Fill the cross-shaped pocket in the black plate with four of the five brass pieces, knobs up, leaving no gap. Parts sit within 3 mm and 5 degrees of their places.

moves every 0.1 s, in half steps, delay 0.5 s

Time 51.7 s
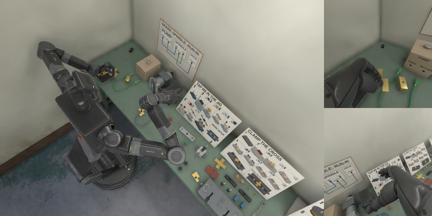C561 R535744418509564577600496492096t515488623i521606624m504606625r487607622l472604602e544753326 L435827510557581509517499401000t515464624i516443626m507455563r490457556l478458551e340759488

L488508519500468500500e516538504
L486510517500470500500e506550497
L486510521502468500500e509560493
L487514527502464500500e513568491
L487522531500464498500e515566489
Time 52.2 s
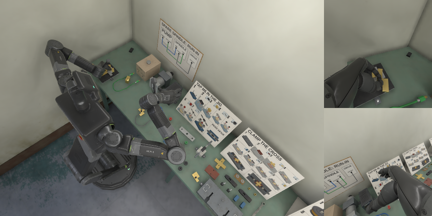C561 R535744418509564577600496492096t515488623i521606624m504606625r487607622l472604602e544752326 L426829519548580535560499420000t515464624i516443626m507455563r490457556l478458551e350761495

L493530533500476498500e515548491
L497532532502488500500
L500530520
L503524508
L502514500
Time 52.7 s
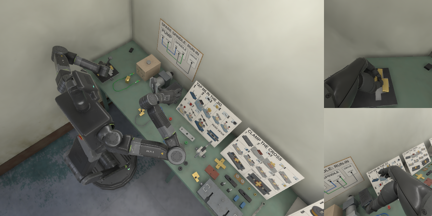C561 R535744418509564577600496492096t515488623i521606624m504606625r487607622l472604602e544752326 L422833527533580551584500446000t515464624i516443626m507455563r490457556l478458551e354775494

L500506498
hold
hold
hold
hold
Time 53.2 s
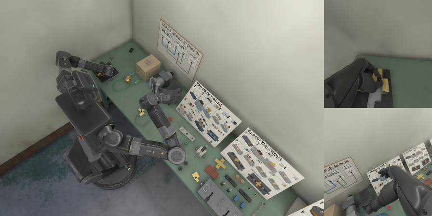C561 R535744418509564577600496492096t515488623i521606624m504606625r487607622l472604602e544752326 L420842534527579555590499457000t515464624i516443626m507455563r490457556l478458551e357783493

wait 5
L500500498502500500500
L500502498504502502500
L500504498504502502500
L500506498e499514494
L498506498
L496504496
L498500500
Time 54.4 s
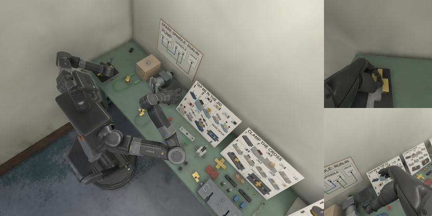C561 R535744418509564577600496492096t515488623i521606624m504606625r487607622l472604602e544752326 L420843534527579555590499457000t515464624i516443626m507455563r490457556l478458551e357784493

L500500500
L498500498
hold
L499498494
L501498494
